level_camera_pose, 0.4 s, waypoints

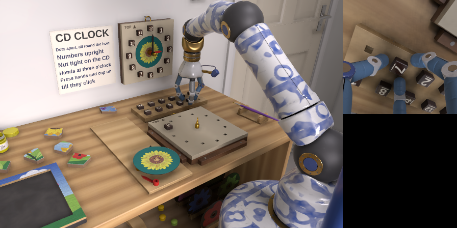R 79 457 1012, -1 100 0, -82 -1 -58, 35, tips 0 -26 146, 22 12 147, -22 12 147. Base. Camera 489, 1 46 89, 100 -3 0
R520614503499600500418499442035t500500500i500500500m500500500 B500500500

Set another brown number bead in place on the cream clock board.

R520615503499600500418500442019t500509500i494497500m506496500
